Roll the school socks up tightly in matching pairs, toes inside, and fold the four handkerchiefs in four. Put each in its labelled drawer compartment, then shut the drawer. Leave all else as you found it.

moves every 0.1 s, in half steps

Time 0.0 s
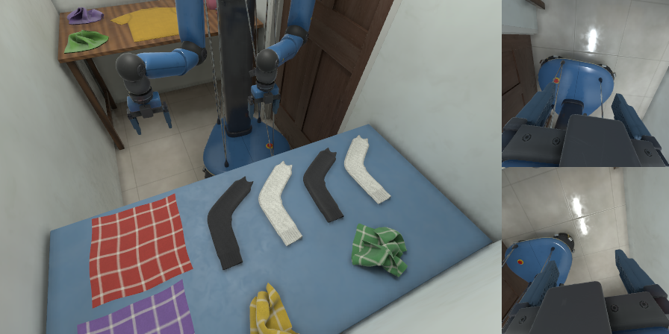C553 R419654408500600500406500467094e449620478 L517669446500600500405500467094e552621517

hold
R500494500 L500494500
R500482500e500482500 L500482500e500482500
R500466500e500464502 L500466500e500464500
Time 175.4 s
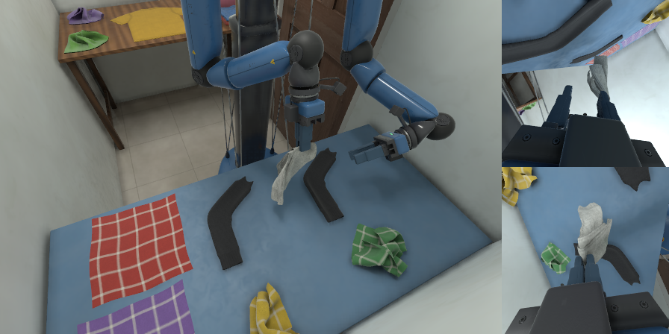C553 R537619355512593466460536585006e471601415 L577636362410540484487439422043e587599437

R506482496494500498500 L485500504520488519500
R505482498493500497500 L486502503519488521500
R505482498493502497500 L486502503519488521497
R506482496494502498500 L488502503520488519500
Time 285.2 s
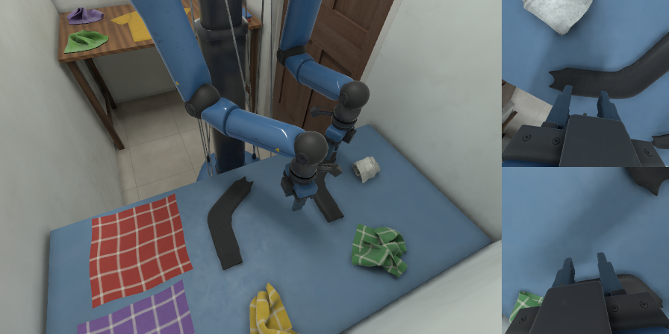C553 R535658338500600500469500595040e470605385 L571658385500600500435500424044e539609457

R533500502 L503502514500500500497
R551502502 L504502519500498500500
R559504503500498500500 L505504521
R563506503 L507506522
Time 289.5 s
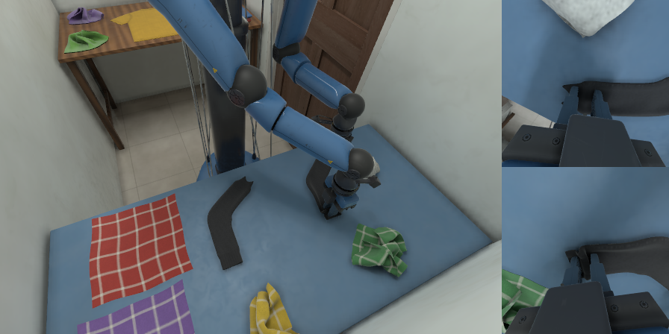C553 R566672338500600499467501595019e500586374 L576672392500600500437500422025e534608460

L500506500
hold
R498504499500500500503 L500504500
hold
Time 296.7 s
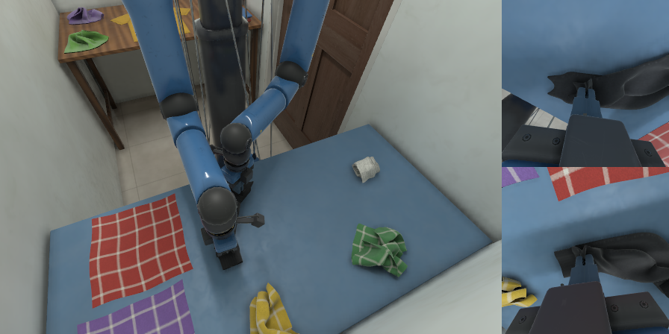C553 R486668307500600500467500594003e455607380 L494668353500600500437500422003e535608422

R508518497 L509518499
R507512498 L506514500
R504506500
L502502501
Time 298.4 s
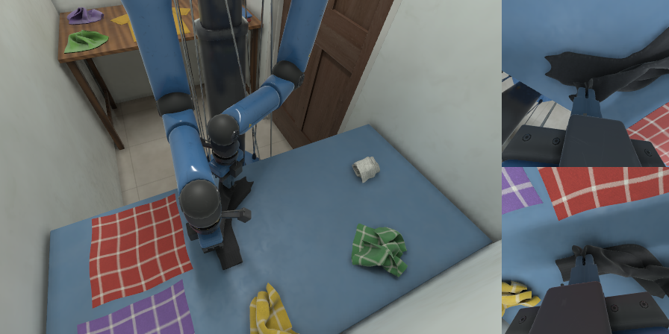C553 R478663308500600500468500595003e452608384 L486662355500600500437500422003e532607421

R500542500 L500542500
R516534498 L514534497
R529520496 L527520496
R534510494 L534510494
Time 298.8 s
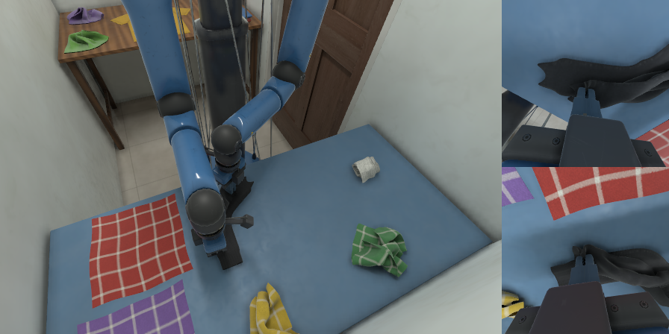C553 R481670308500600500468500595003e453608383 L488670354500600500437500422003e533607421

R536502495 L536504495
R530500494 L531500497
R523500496 L522500498
R513500499 L511500498
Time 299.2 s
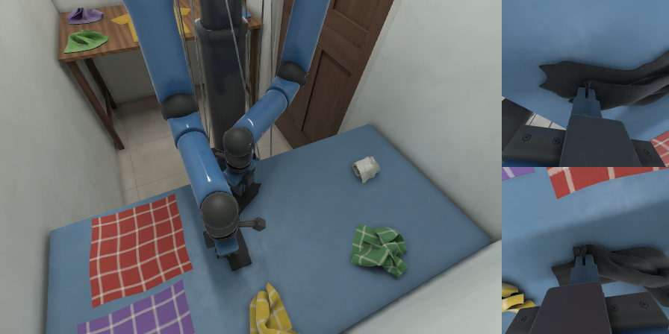C553 R487671306500600500468500595003e455607380 L495670354500600500437500422003e535608423

L504500500
hold
hold
hold
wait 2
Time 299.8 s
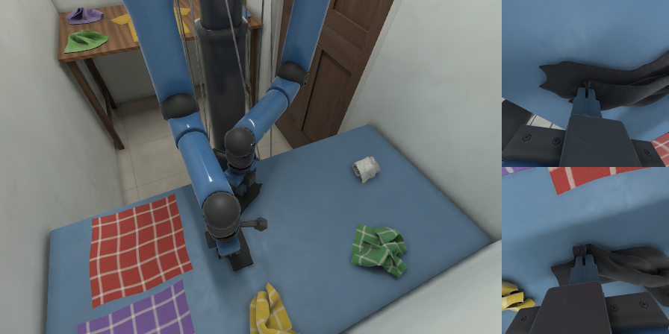C553 R488671307500600500468500595003e456607379 L496670353500600500437500422003e536608423

R507492498 L508492497500502500500
R517482496 L517484496500504500500
R524474494 L523474496500504500500
R526466495 L526468495500506500500
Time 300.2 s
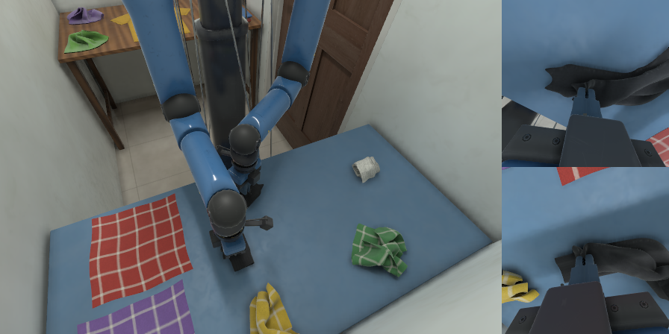C553 R491667306500600500468500595003e457606378 L499667353500600500436500423003e537608423

R523458496 L521460495501508498500
R516454498500498500500 L514454497501508498500
R503446499 L503446499500514500500
R491442501 L493444502500518500500
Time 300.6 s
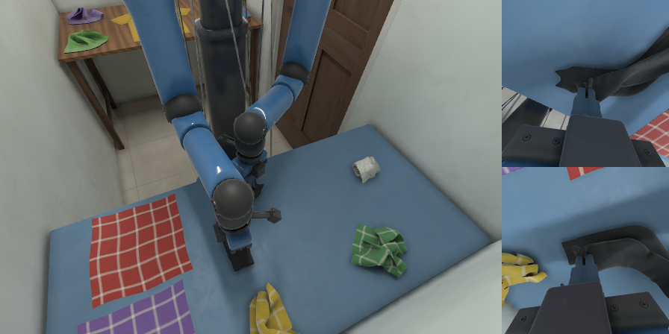C553 R494655305500600500467500594003e458606376 L502655352500600500428500430003e537608423

R484454502 L483454504500520500500
R478468502 L479468505502520501500
R469486503 L470486506502518501500
R462498505 L461498506500516500500
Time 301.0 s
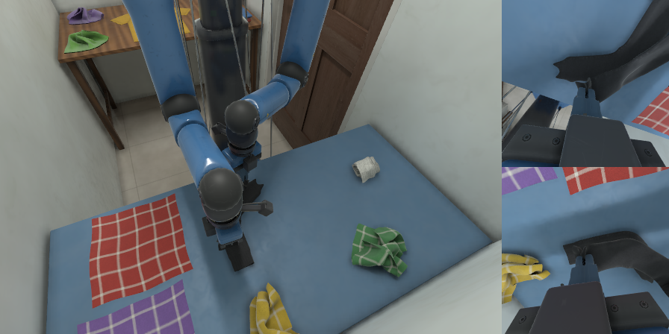C553 R488650306500600500467500594003e457606377 L496650353500600500419500441003e535608421

R465504508 L464504505500512500500
R472504506 L472504506500510500500
R484504502 L485502505
hold
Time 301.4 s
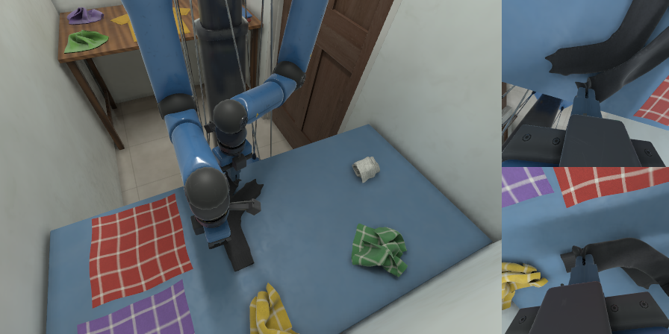C553 R483650307500600500467500594003e454607380 L491650354501600500416501446003e533607420

L501500498
hold
hold
hold
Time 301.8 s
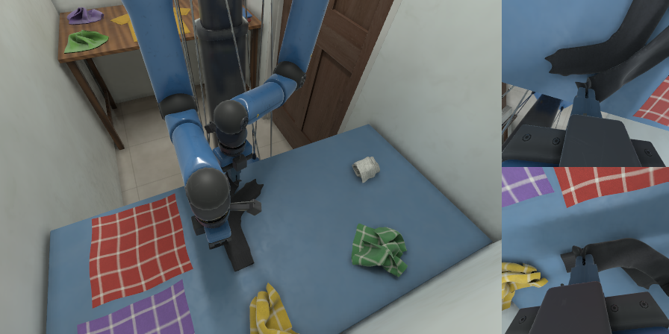C553 R483650307500600500467500594003e454607380 L491650354500600500416500446003e533607420

hold
hold
hold
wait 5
R504504501 L504504500
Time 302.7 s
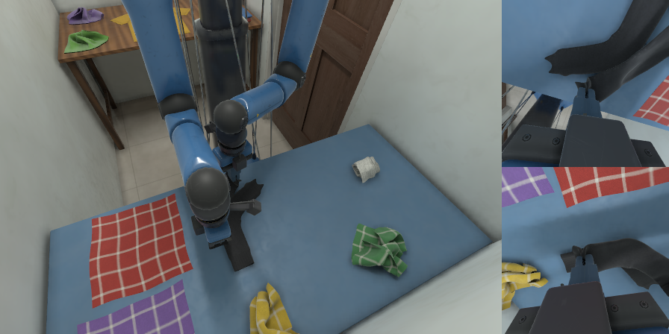C553 R483651307500600500467500594003e454607380 L491650354500600500416500446003e533607420

R508508501 L509510499500498500500
R513514499 L511514498500496500500
R516518498 L514518497500494500500
R516522498 L517522496500494500500
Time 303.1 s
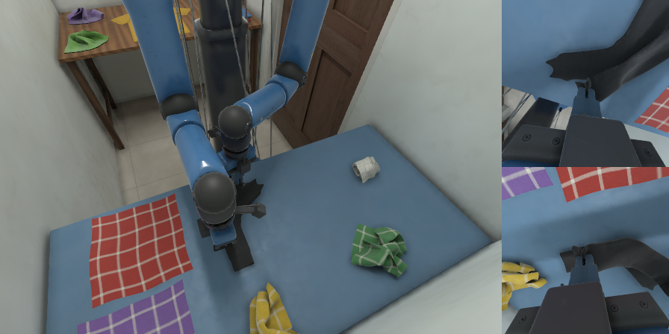C553 R486654306500600500467500594003e455607379 L494654353500600500418500443003e534608421

R515524499 L519526496500494500500
R516526498 L516528498500490500500
R516528498 L513528499499488502500
R513528499 L513528499500488500500
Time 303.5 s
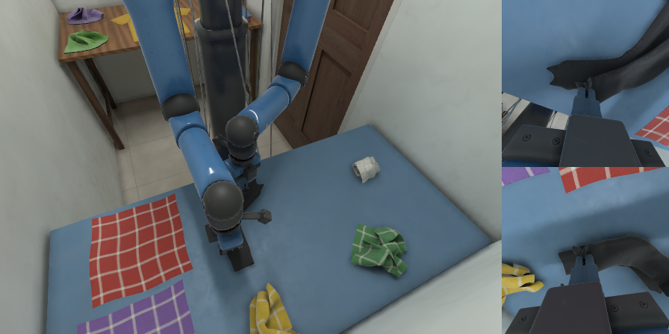C553 R490660306500600500467500594003e456607378 L497660353500600501423500436003e536608422

R513528499 L513528499498486499500
R514528497 L514530497498484499500
R516528498 L514528497500484500500
R515524499 L514524497500484500500
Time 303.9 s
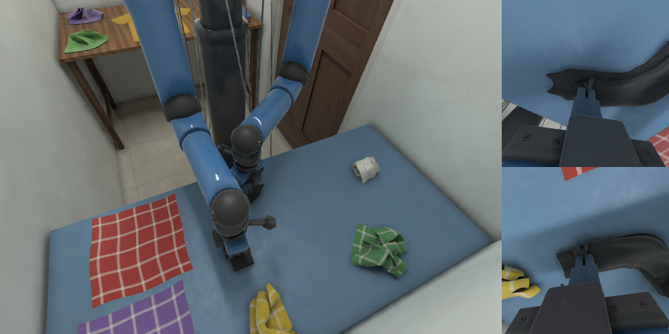C553 R493667305500600500467500594003e458606377 L501667352500600500431500428003e537608423

R515520501 L514520497500486500500
R513516501 L512516496500488500500
R509510499 L508510497500490500500
R504504500 L504506500
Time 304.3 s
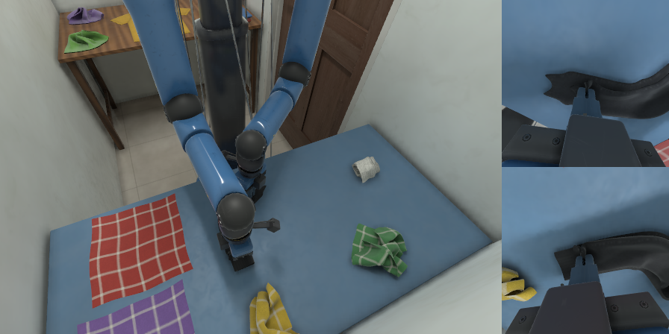C553 R495670305500600500467500594003e459606376 L503670351500600501437500422003e537608423

hold
R499500502
hold
R500500500
hold
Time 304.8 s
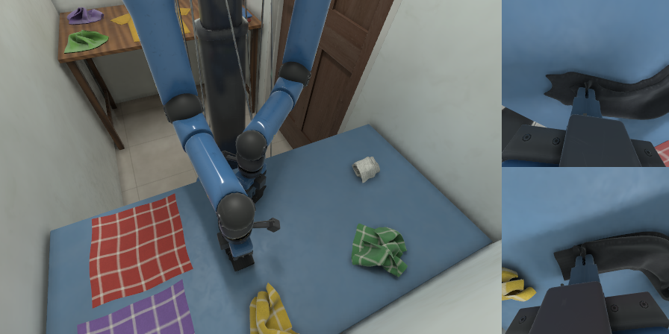C553 R495670306500600500467500594003e459606376 L503670351500600500437500422003e537608423

R501500496500502500510 L501500503500500500510
R503500493500502500506 L504500506500500500507
R504498489500500500522 L508500512500500500524
R506498485 L511498515
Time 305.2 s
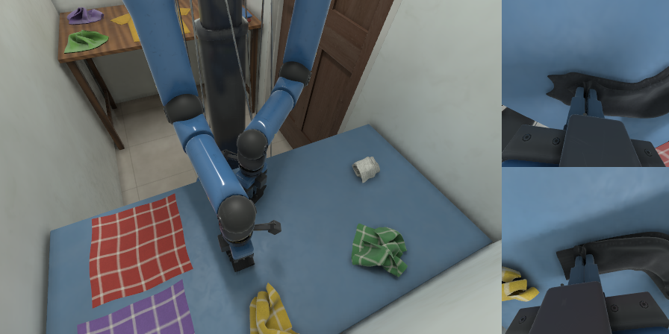C553 R496670304500600500467500595011e460605375 L504670352500600501437501422010e538609424

R506500485500500500529 L514498514500500500534
R504498489 L511500511
R500490494 L507496505
R496480499 L506492502498502499500
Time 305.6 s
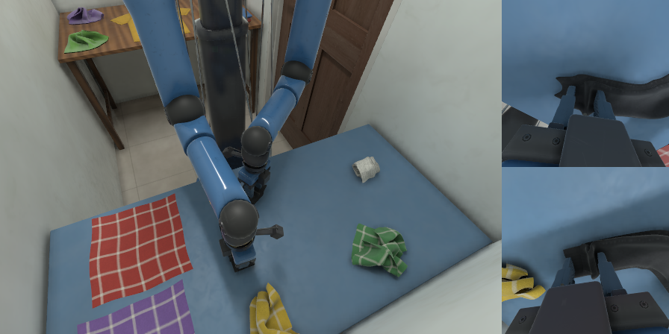C553 R497669301500600500467500595040e461604372 L506670355500600500437500422040e540609427

R494470500 L504490500498504499500
R491466501 L503490499500504500500
R491468501502504494500 L503490497
R493472502507514488500 L503494497500502500500
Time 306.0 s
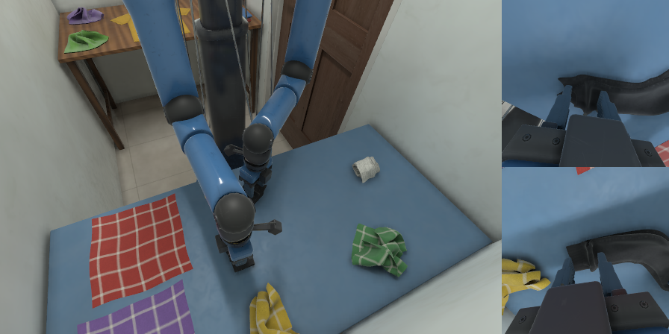C553 R495662301502600501469500595040e459604373 L507668354500600500435500424044e540609427

R495476502511520483500
R493478502514522482500 L501498498
R492476503514522482503
R492476505512520481500 L503498499
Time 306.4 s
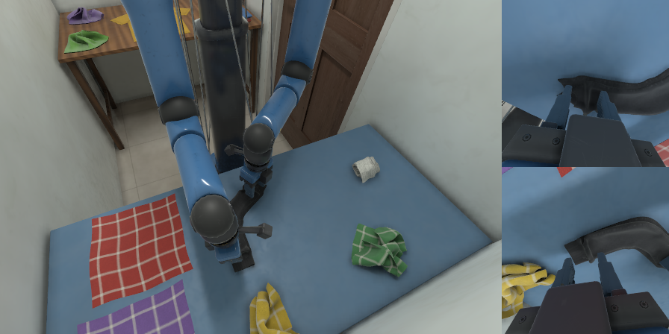C553 R494657302516598508484494599040e457604372 L508667354500600500435500424044e540609427

R488480504512520481500 L503498499
R486480503511522483500 L501498498
R488482504511520483500 L501500498
R488486504511518483500 L501500498
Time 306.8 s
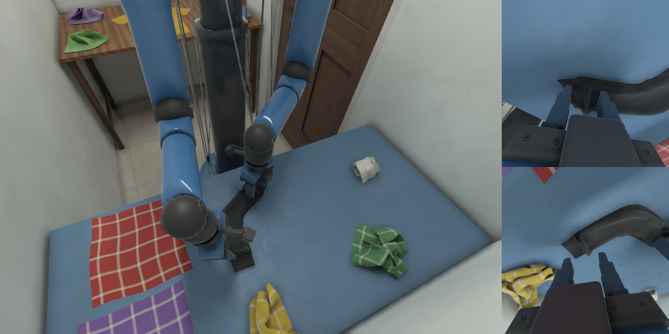C553 R491653303530595512497489599043e453605373 L508667353500600500435500424044e540609427

R488488504509516487500
R490490503505512491500
R496494500504506495500
hold
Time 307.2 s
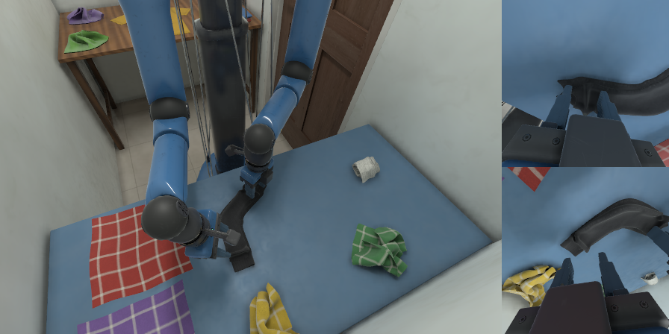C553 R489651303540591514506482598043e451605373 L508667353500600500435500424044e540609427

L503500499
hold
hold
L498510499
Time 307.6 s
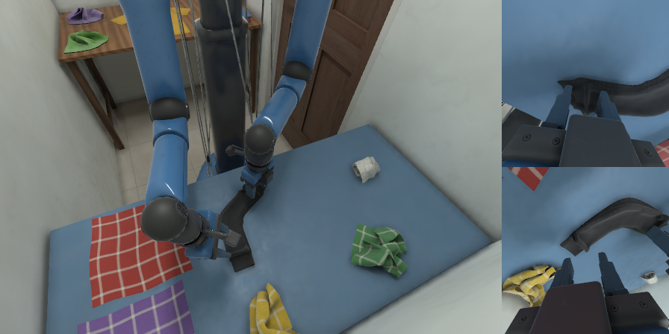C553 R489651303540591514506482598043e451605373 L508667353500600500435500424044e540609427

L496520499
L498516499
hold
hold
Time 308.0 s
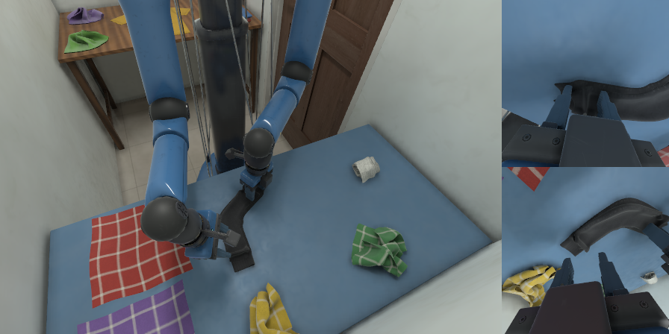C553 R489651303540591514506482598043e451605373 L508670353500600500435500424044e540609426

hold
L500500500
L500504500
L500506500
L500506500
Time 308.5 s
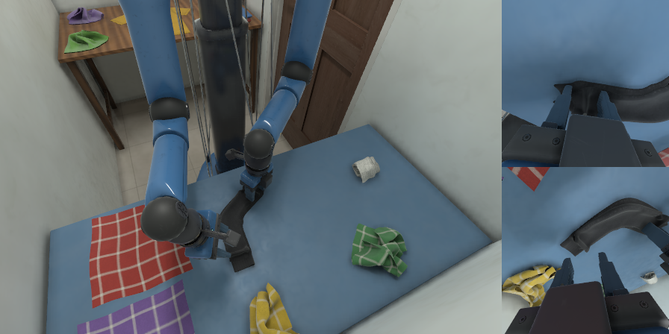C553 R489651303540591514506482598043e451605373 L508671353500600500435500424044e540609426

L500506500
L500506500
L500506500502500501490
L499508502502500501490
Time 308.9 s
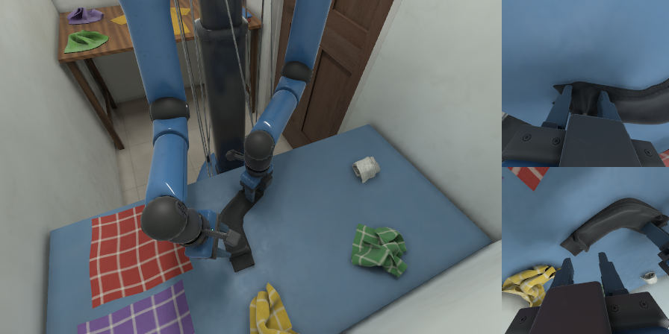C553 R489650303540591514506482598043e451605373 L508672353500600500435500424044e540609426

L500506500500500500490
L501506503500500500490
L501506503500500500504
hold
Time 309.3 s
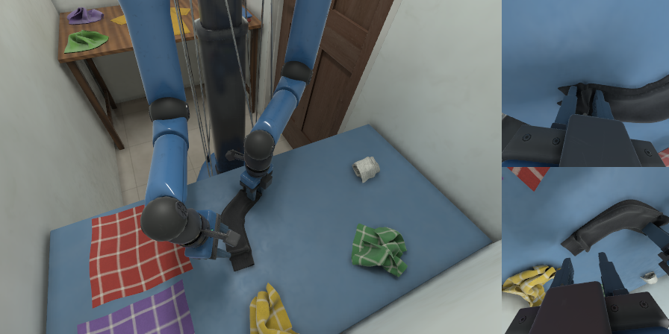C553 R489651303540591514506482598043e451605373 L508672352499600499435499424031e540609426

hold
hold
L501508503503500499490
L501508503503500499490
L501506503501500498490
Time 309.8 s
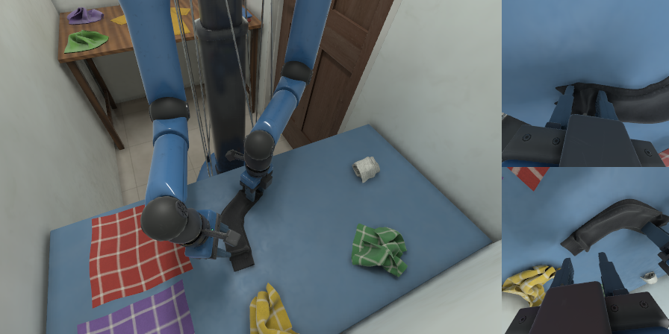C553 R489651303540591514506482598043e451605373 L508672353499600500435499424038e540609426

hold
L501508503502500501495
L501508503502500501504
L501508503501500498497
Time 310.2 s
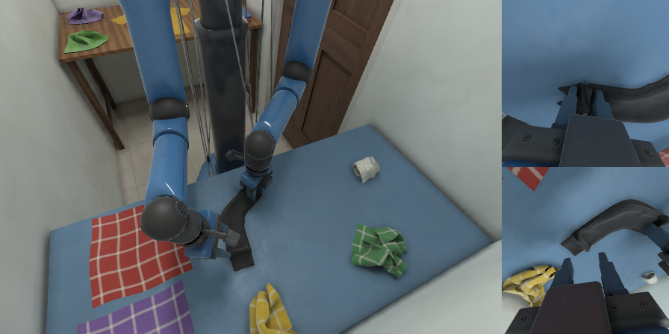C553 R489651303540591514506482598043e451605373 L507672353499600500435499424028e540609426

hold
hold
hold
hold
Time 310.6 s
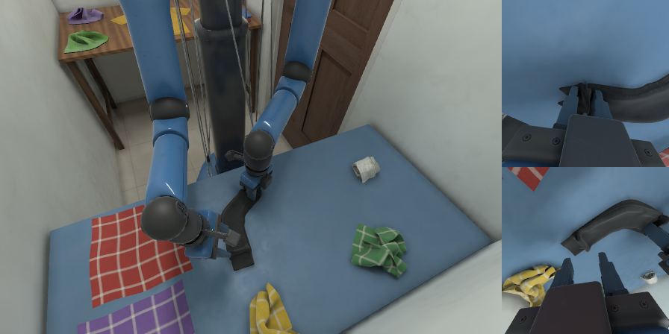C553 R489651303540591514506482598043e451605373 L507672352499600499435499424025e540609426

hold
L503508503503500499492
hold
hold
hold
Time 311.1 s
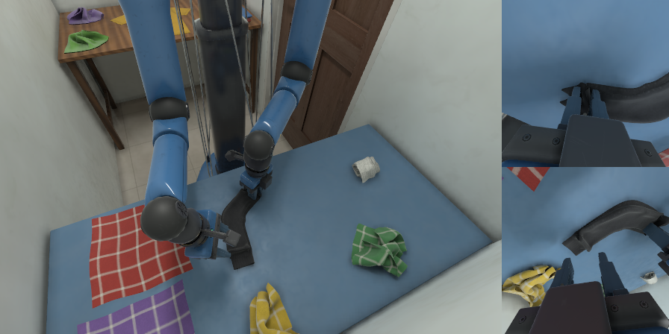C553 R489651303540591514506482598043e451605373 L507672352500600500435499424018e539609426

R500500500 L503508503500500500494
hold
L503508503503500499500
hold
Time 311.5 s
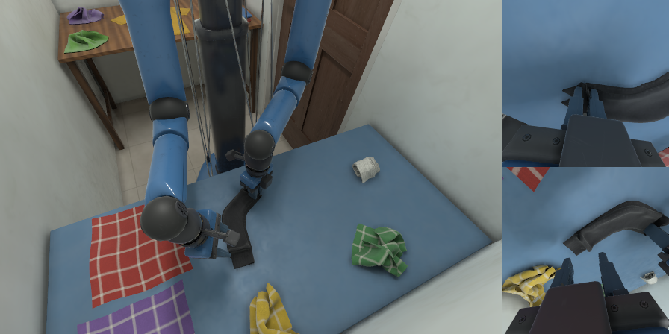C553 R489651303540591514506482598043e451605373 L507672352499600499435499424012e540609426

L501510503501500498494
hold
L502508505
hold
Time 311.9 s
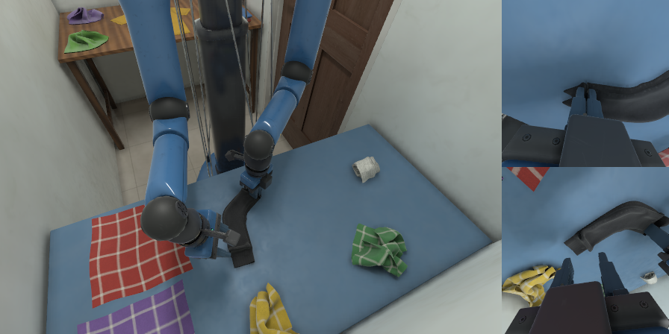C553 R489651303540591514506482598043e451605373 L507672352499600499435499424006e540609426

hold
hold
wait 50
R496496499498498495500 L501506503
R493492497495496490503 L497500501502498501500
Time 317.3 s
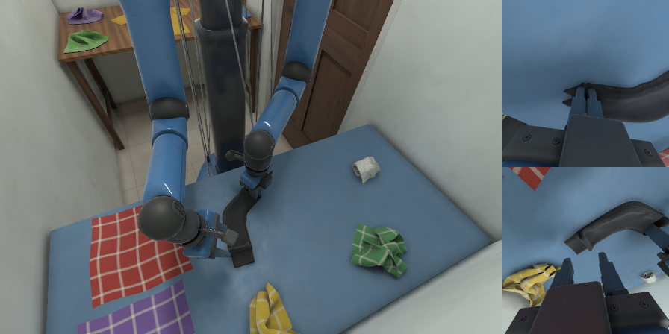C553 R488650303542590513505483598043e450606373 L507672352499600499435499424006e540609426

R491486496492494486500 L494492500
R490482498489490483500 L493484497499496502490
R487478499489488479500 L493476495497494501500
R489476500488488476505 L494472493497494501500
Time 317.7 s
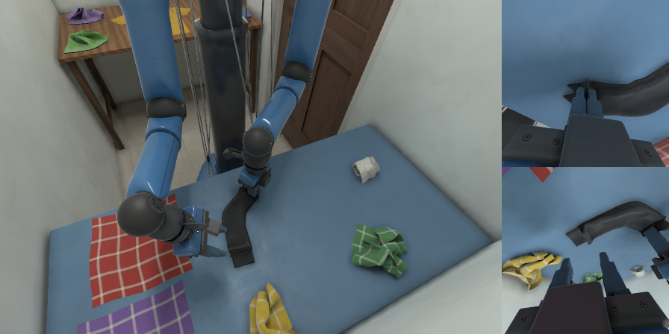C553 R486646303554584510495491599048e448606376 L506668352498600498437498422006e539609426

R494472500486488475500 L497470492497494501500
R497470503488488476500 L498468493497494503500
R500470506488486476500 L501466492494490504500
R503468508488486476500 L504462489492484505500
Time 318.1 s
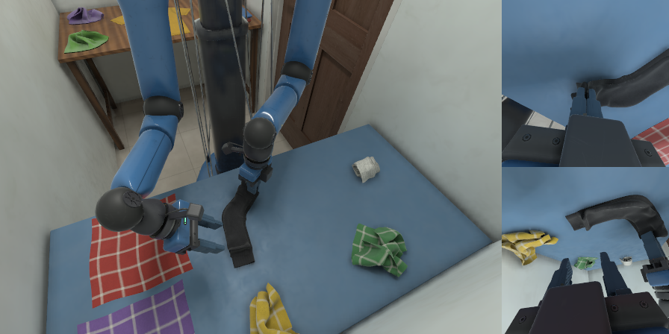C553 R485639303568573508485503599048e445607378 L506660350496600494443493418005e539609426

R507464509488488476500 L508460486490478505500
R511460511488488476503 L511458483488476504500
R512460513486486475500 L514456480487478506500
R516460515486486475504 L515456478487478506500
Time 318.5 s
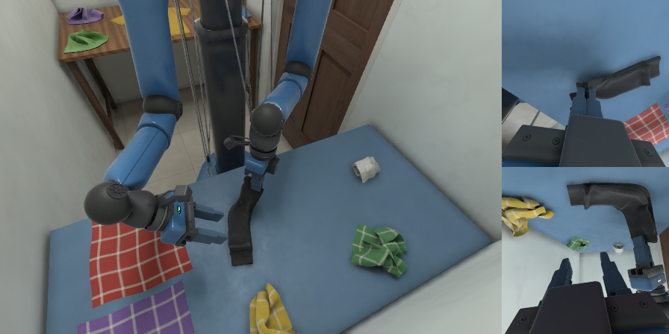C553 R487631306578562508478516596048e444608380 L508652346494599486456484411005e541610427

R515460517489488474500 L517454479487476506500
R515462517489488474505 L518454481487476506500
R517464517488486476500 L520454482485476505500
R519466518487486478500 L522452483482476502500
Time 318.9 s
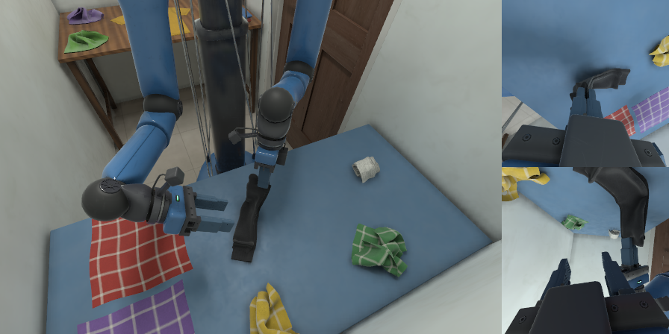C553 R491622310588546511472531591053e444608382 L513640341493596472476472407005e542610428

R523468519488488476500 L525452486480476501500
R524468520490488477503 L528452487480476501500
R526470523489488479500 L532450489480478501500
R529472526488488476500 L533450491480478501500
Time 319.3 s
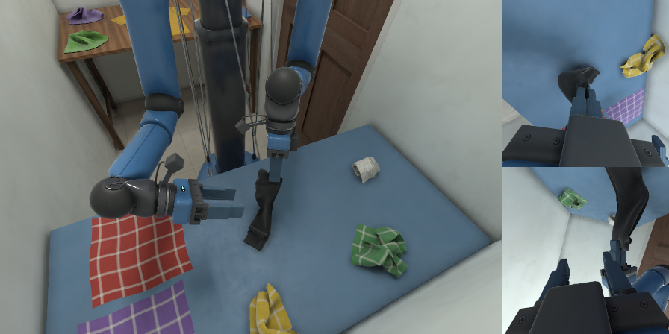C553 R497615314594531516471545584056e444609383 L519629338498591458493458410005e543610431

R532472527488488476500 L535452492480476501500
R535472526487488478500 L537452493480476501500
R535476526489488479500 L539454494480476501500
R538480530490488477503 L540456492481476499500
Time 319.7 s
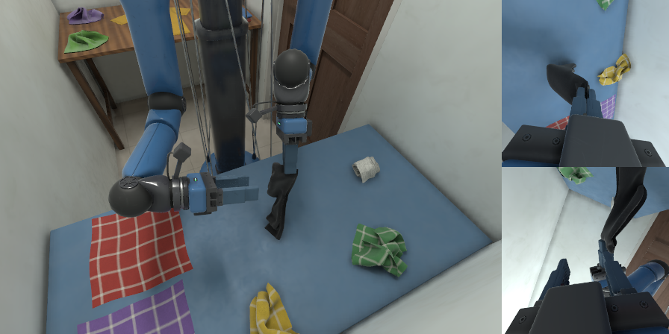C553 R505609320596517523472557577056e445609386 L527619337506583445509445417005e544610434

R543482532489488479500 L541460494480478497500
R548484531488490480500 L540464496481478495500
R548486531490490481500 L540466496482480495500
R546488531492492482500 L536470497486482497500
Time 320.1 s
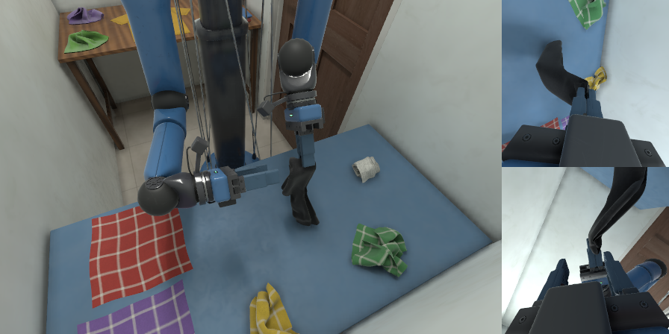C553 R516606327595504530475568570059e447609388 L536611336518575436519434428005e545611437

R538490523494494487500 L529478498488486498500
R526494516495494492500 L522486500491490496500
R512498509 L511492500
R503500503
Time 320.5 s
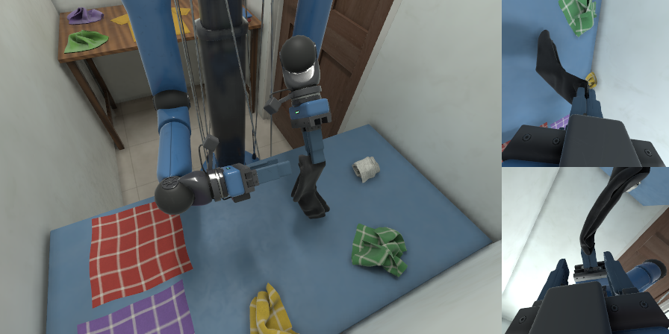C553 R521605330594500533477571567059e448610389 L540608335523571434523430432005e545611438

L500500500500498500500
hold
hold
hold
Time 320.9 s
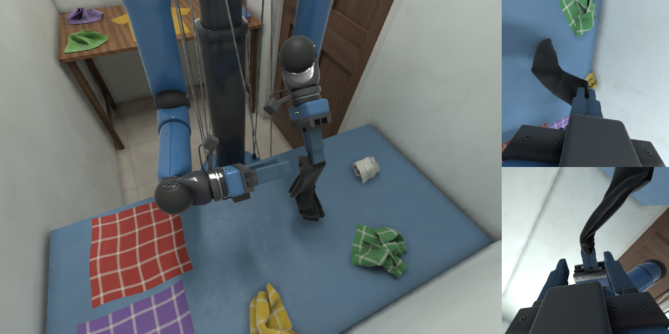C553 R521605330595500533477571567059e448610389 L540608335524571434523430432005e545611438

hold
hold
hold
hold
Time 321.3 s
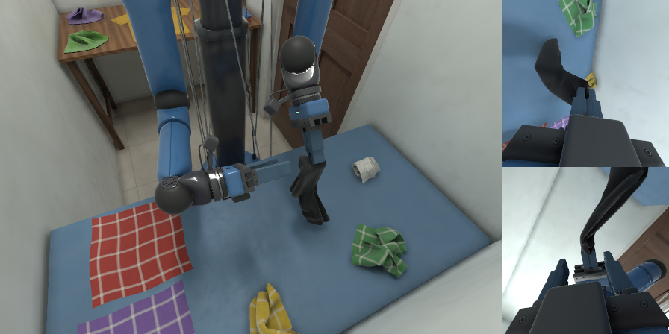C553 R520605330595500533477571567059e448610389 L540608335524571434523430432005e545611438

hold
hold
hold
hold
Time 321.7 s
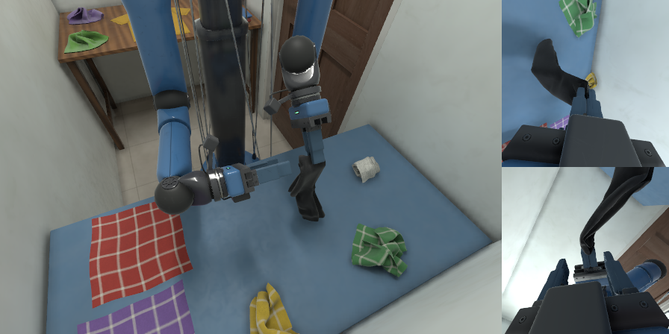C553 R521605330595500533477571567059e448610389 L540608335524571434523430432005e545611438

hold
hold
hold
hold
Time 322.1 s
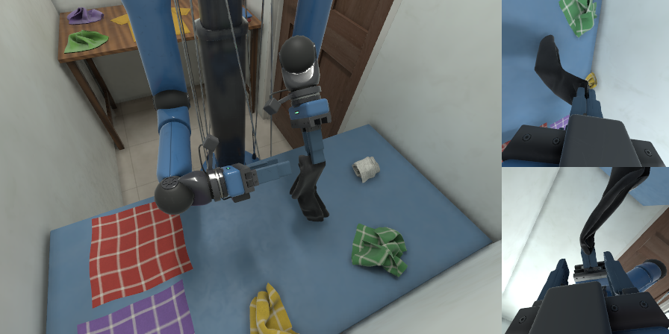C553 R520605330595500533477571567059e448610389 L540608335524572434523430432005e545611438

hold
hold
hold
hold
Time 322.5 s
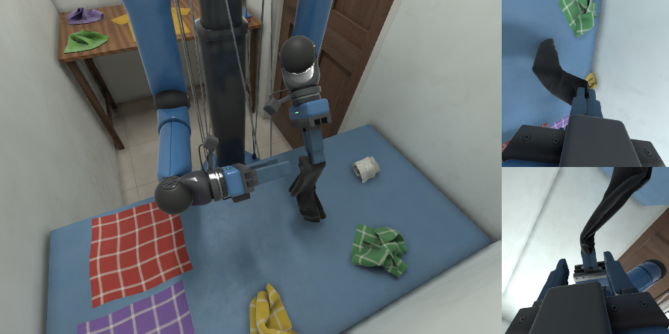C553 R520605330595500533477571567059e448610389 L540608335524572434523430432005e545611438

hold
hold
R506500502
R510502506501500498497
